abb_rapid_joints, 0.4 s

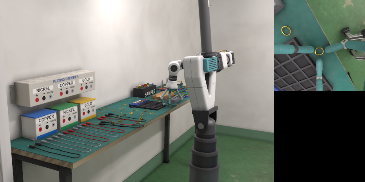R joints 83 87 -86 114 -97 77 83, 426 -397 -12, 9 1 -100, -57 82 -4, 28, tips 0 -20 167, 18 10 167, -18 10 167. Torso joints 263. Base. Camera -594 1526 542, 55 -81 -19, -83 -56 0
MoveAbsJ [82.6,87.4,-85.9,114.4,-97.0,76.6,83.1], vmax, fine, tool0;
g_MoveTo 27.6;
Set_thumb [0.0,-20.1,167.2];
Set_index [17.5,10.3,167.3];
Set_middle [-17.5,10.0,167.3];
Set_torso [262.9];
Set_base [0.0,0.0,0.0];

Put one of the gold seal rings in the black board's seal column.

MoveAbsJ [81.5,87.1,-86.5,114.0,-97.8,75.1,83.3], vmax, fine, tool0;
g_MoveTo 27.8;
Set_thumb [0.0,-20.3,167.3];
Set_index [18.0,10.1,167.0];
Set_middle [-17.4,9.9,167.1];
Set_base [0.0,-0.1,0.0];
